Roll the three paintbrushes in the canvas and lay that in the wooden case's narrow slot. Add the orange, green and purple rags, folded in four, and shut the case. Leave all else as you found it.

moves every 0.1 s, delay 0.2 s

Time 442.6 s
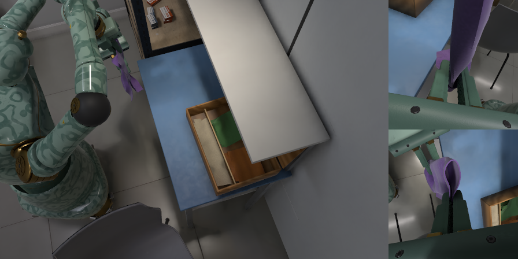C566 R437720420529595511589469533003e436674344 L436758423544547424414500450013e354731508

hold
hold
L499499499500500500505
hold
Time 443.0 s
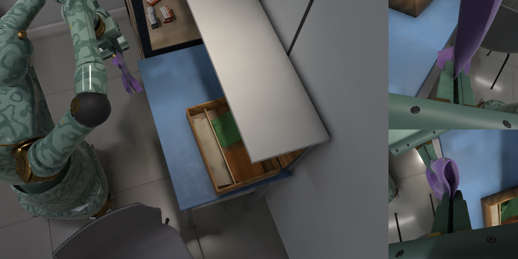C566 R437720420529595511589469533003e436674344 L436758424544547424414500450003e354731508

hold
L500500500500500500497
hold
L499499499500500500505
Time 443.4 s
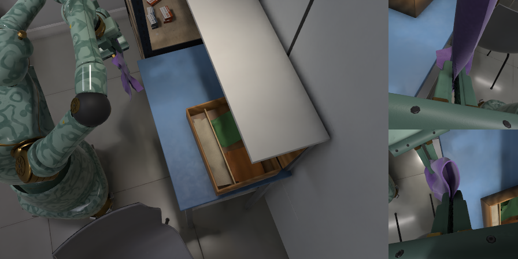C566 R437720420529595511589469533003e436674344 L436758423544547424414500450006e354731508

L499499499500500500505
hold
hold
hold
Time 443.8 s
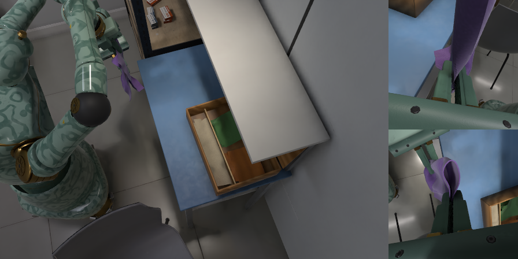C566 R437720420529595511589469533003e436674344 L436758423544547424414500450005e354731508

hold
hold
hold
hold
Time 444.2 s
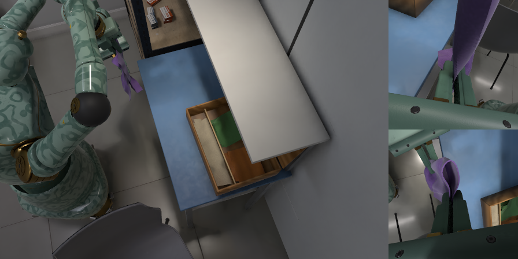C566 R437720420529595511589469533003e436674344 L436758423544547424414500450005e354731508

hold
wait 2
L500502500
L500505500
L499507500
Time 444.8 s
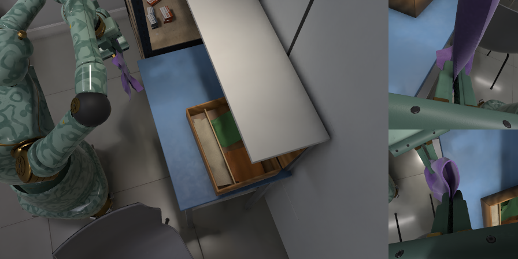C566 R437720420529595511589469533003e436674344 L436758423544547424414500450005e354731508

L499506500
L499506500
L500506499
L500507499
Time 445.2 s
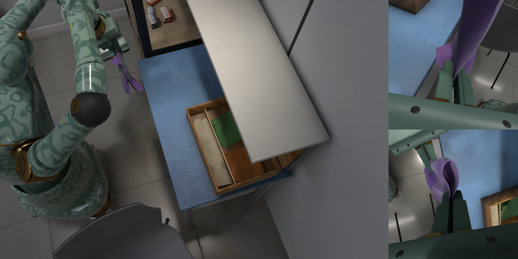C566 R437720420529595511589469533003e436674344 L436761424544547424414500450005e354733508

L500506500
L499506500
L499506500
L499507499
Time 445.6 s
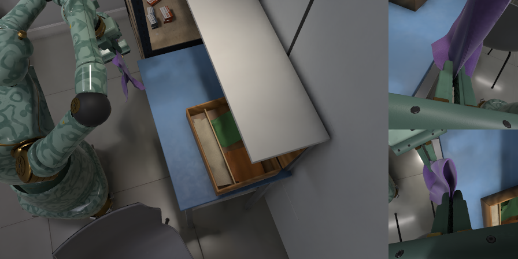C566 R437720420529595511589469533003e436674344 L436763424544547424414500450005e354734508

L500506500
L499504500
hold
hold
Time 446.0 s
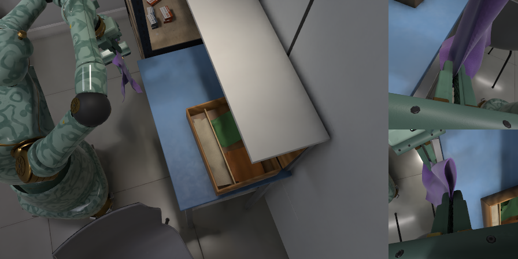C566 R437720420529595511589469533003e436674344 L436766424544547424414500450005e354736507

hold
hold
hold
hold
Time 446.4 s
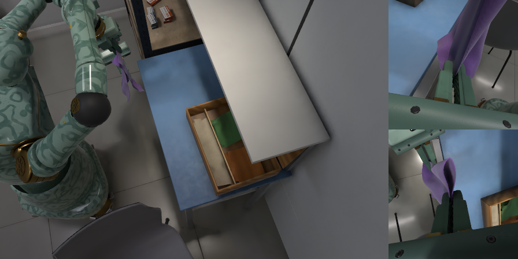C566 R437720420529595511589469533003e436674344 L436766424544547424414500450005e353736507

hold
hold
hold
hold
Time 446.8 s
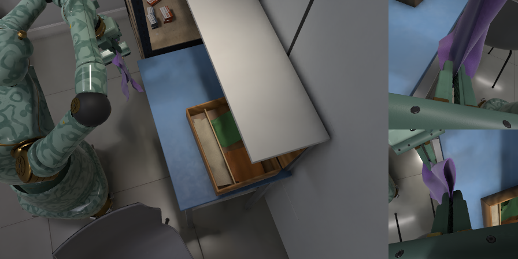C566 R437720420529595511589469533003e436674344 L436766424544547424414500450005e353736507

hold
L500502499
L500504498
L500506498
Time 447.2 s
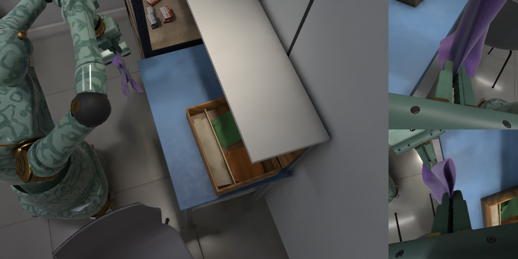C566 R437720420529595511589469533003e436674344 L436766424544547424414500450005e353736507

L500506498
L500506498
L500506498
L500505498
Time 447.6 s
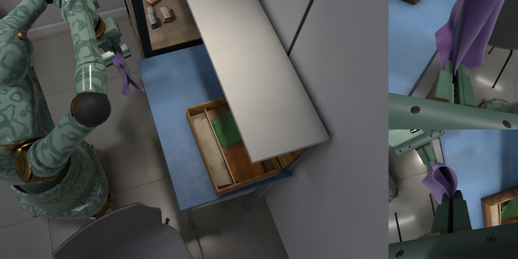C566 R437720420529595511589469533003e436675344 L436769423544547424414500450005e354737507

L500505499
L500505499
L500505498
L500504498
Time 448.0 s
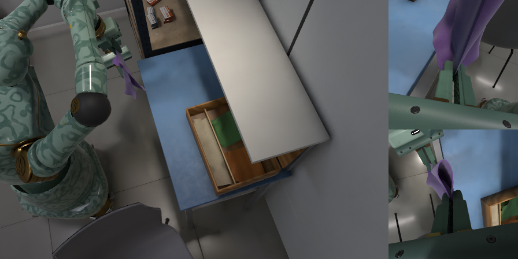C566 R437720420529595511589469533003e436674344 L437771422544547424414499450005e354738507

hold
hold
hold
hold
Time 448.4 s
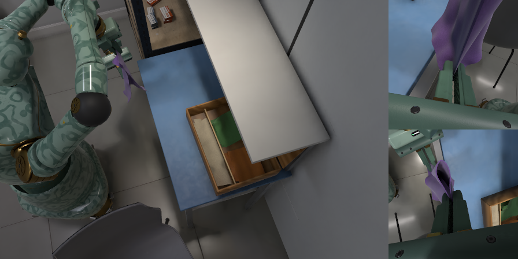C566 R437720420529595511589469533003e437675344 L437772422544547423414500450005e355739507

hold
hold
hold
hold
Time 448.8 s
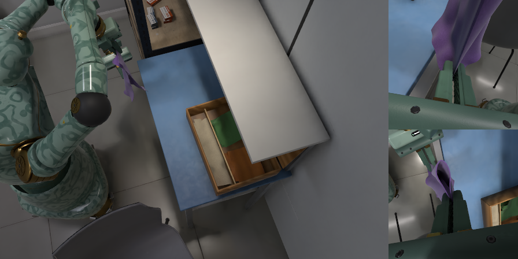C566 R437720420529595511589469533003e437675344 L437772422544547423414500450005e355739507

hold
hold
hold
hold
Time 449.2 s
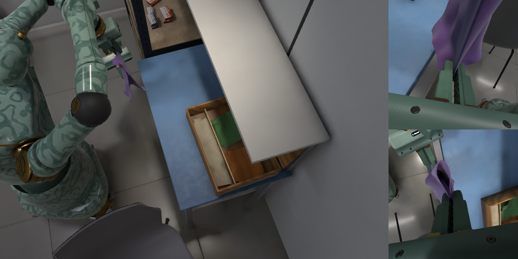C566 R437720420529595511589469533003e437675344 L437772422544547423414500450005e355739507

hold
hold
hold
L499502500
L500504499
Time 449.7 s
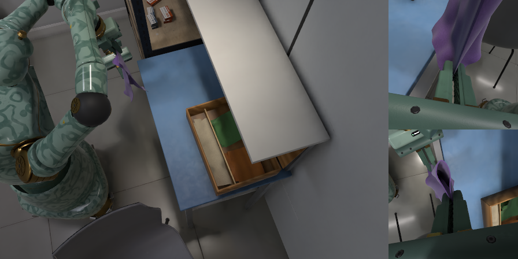C566 R437720420529595511589469533003e437675344 L437772422544547423414500450005e355739507

L500506499
L499506499
L499506499
L499506499
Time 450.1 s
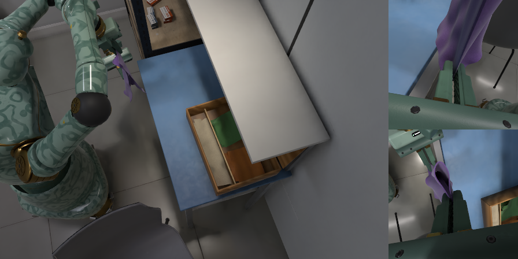C566 R437720420529595511589469533003e437675344 L437773422544546423414500450005e355740506

L499507499
L499508499
L499509499
L499509499
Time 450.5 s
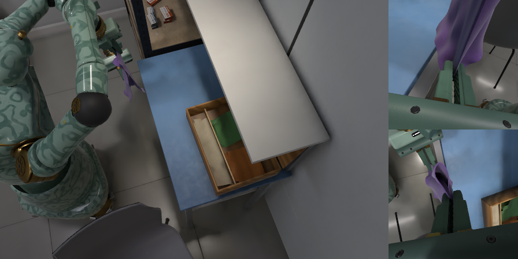C566 R437721420529595510589469533003e437675344 L437775422545546423414500450005e355741506

hold
hold
hold
hold
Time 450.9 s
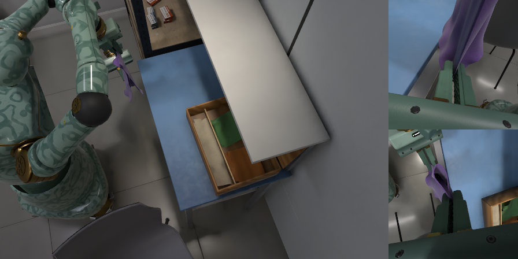C566 R437721420529595510589469533003e437675344 L437776421545545423414500450005e355741506

L499502500
L498498500
L498496500
L499495501502500501510
L499497501
L500498500
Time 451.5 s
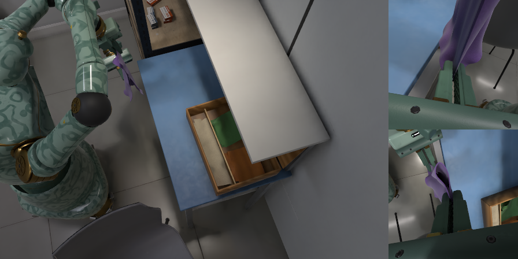C566 R437720420529595511589469533003e437675344 L437774422545546423414500450005e355740506

hold
L500499500500500500510
L499499500
L499499500500500500510
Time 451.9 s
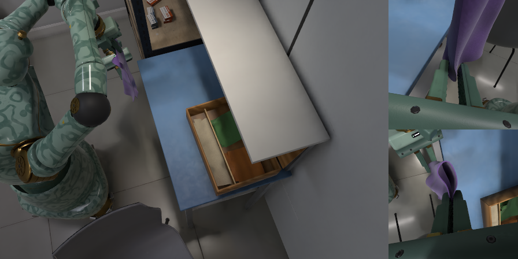C566 R437719420529595511589469533003e436674344 L437773422544547424414500450015e355739506

L499498499
L499498500
L497495506
L494492512
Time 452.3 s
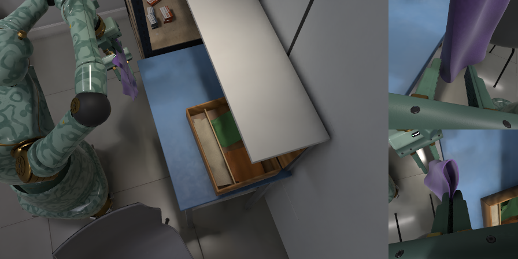C566 R437720420529595511589469533003e436674344 L437773422544547424414500450035e355739507

L492490515
L491491515500500500504e485494505
L492491515
L492491514
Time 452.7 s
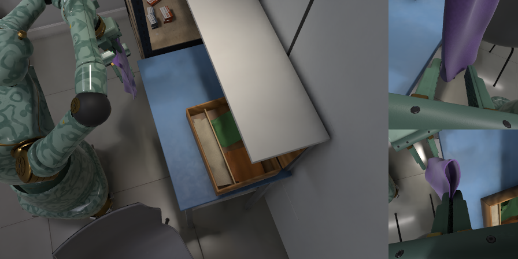C566 R437720420529595511589469533003e436674344 L435770426544547424414500450035e351738508

L492490515
L493491514
L496494509
hold
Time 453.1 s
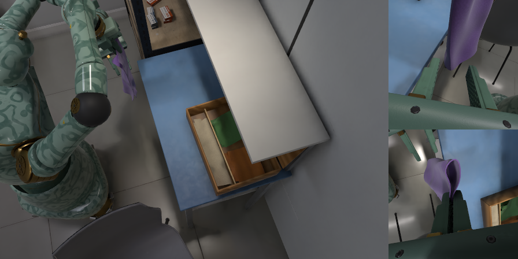C566 R437720420529595511589469533003e436675344 L432766432544547424414500450039e345736510

hold
hold
hold
hold
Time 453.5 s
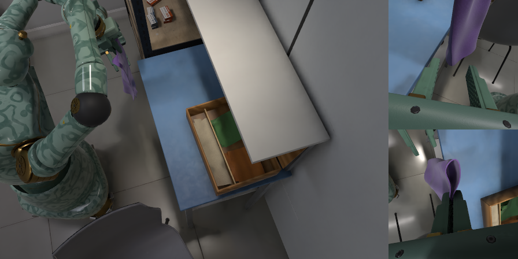C566 R437720420529595511589469533003e436675344 L431765435544547424414500450039e343736510

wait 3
R500503499 L497492507502495502497
R499506499 L495485515503489503500
R499507499 L494482520504486504500
R499507500 L494483520505486505500
R500508500 L495483519505486505500
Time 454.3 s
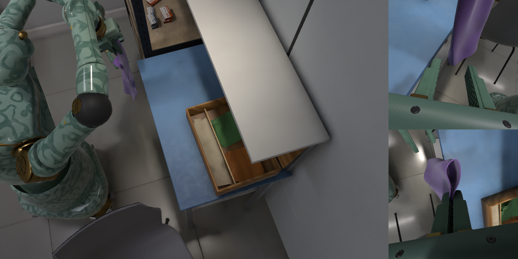C566 R437721420529595511589469533003e437675344 L430762438549550428418499443036e339733511

R500508500 L495482519505486505496
R499508499 L494482519504486504500
R499508499 L494482520504486504500
R499508500 L494483519505486505500
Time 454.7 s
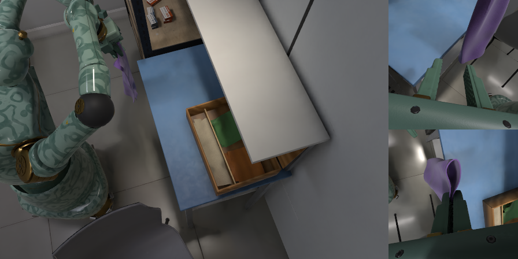C566 R437725420529595511589469533003e438677344 L428755446558558443431498428032e332726511

R499508500 L495483519505486505496
R500508500 L497486516503486505500
R500508500 L499489513501486505500e499488499
R500509500 L500490511500486505500
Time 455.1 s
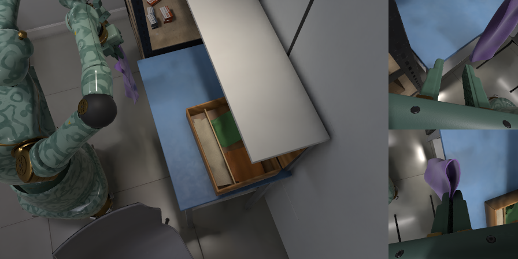C566 R437728420529595511589469533003e440678344 L426748454564565460447500415028e328722511

R500509499 L500490511500486505497
R500509499 L500490511500485505500
R500509500 L500491511500485505500
R500510500 L500491511500486505500
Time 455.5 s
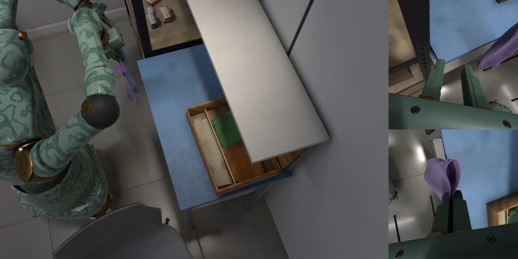C566 R437732420529595511589469533003e441680345 L426744460566570473466497406025e328717511

R500509500 L500491511500486505497
R505506501 L500490511500485505500
R509502502 L499490510500485505500
R512501503 L499491511500486505500
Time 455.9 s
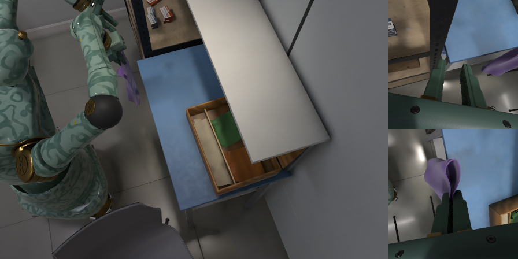C566 R438736420529595511589469533003e442682345 L426740465565575487487495401022e331714510

R512500504500500499500 L499491510500487505500
R512500504 L499494506500491503500
R511500503 L499497502501496501497
R512501503 L499500500501500500497
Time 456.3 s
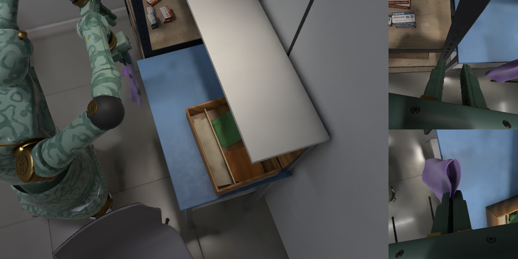C566 R442737421529595511589469533003e443683345 L426737469561579500507494400022e334709509

R512501504501500499500
R512502504 L500499500500500500500
R513504504501501498500
R514505504
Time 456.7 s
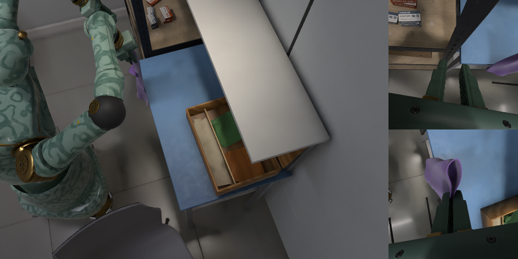C566 R448738423530595511589468533003e444684346 L426736470560580502510495401019e335708509

R514505505501501498500
R513504505
R513504504501500498500
R514505504501501498500
